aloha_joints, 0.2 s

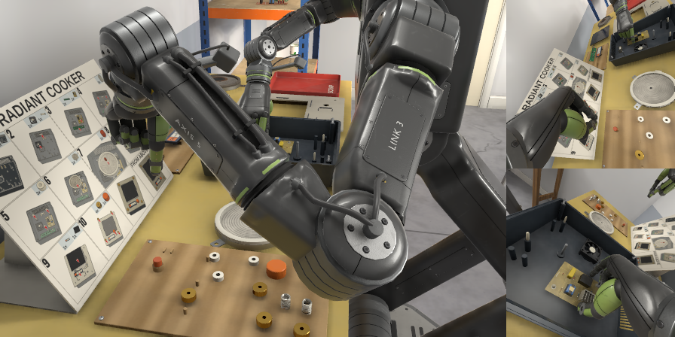R joints 66 66 -92 123 95 -47 -43, 304 -163 28, -6 -1 -100, -1 100 -1, 38, tips 15 9 124, 15 82 125, 6 43 70, -10 40 61, -22 40 55. L joints 19 61 6 116 94 -92 -26, 381 316 197, 0 -1 -100, -53 85 -1, 0, tips 13 -39 123, 19 -49 125, 6 -44 68, -10 -41 61, -21 -40 55. Torso joints 352. Base. Camera 130 866 506, 17 -86 -47, -98 -19 0
[0.339, 1.073, 0.100, 2.031, 1.638, -1.605, -0.458, 0.00, 0.013, -0.039, 0.123, 0.019, -0.049, 0.125, 0.006, -0.044, 0.068, -0.010, -0.041, 0.061, -0.021, -0.040, 0.055, 1.149, 1.152, -1.608, 2.151, 1.663, -0.827, -0.745, 0.40, 0.015, 0.009, 0.124, 0.015, 0.082, 0.125, 0.006, 0.043, 0.070, -0.010, 0.040, 0.061, -0.022, 0.040, 0.055, 0.352, 0.000, 0.000, 0.000]

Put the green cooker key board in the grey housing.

[0.339, 1.073, 0.100, 2.031, 1.638, -1.605, -0.458, 0.00, 0.014, -0.043, 0.122, 0.018, -0.051, 0.125, 0.006, -0.044, 0.069, -0.010, -0.041, 0.061, -0.021, -0.041, 0.055, 1.149, 1.152, -1.608, 2.151, 1.663, -0.827, -0.745, 0.39, 0.015, 0.010, 0.124, 0.015, 0.083, 0.125, 0.006, 0.044, 0.073, -0.010, 0.041, 0.062, -0.022, 0.040, 0.058, 0.352, 0.000, 0.000, 0.000]
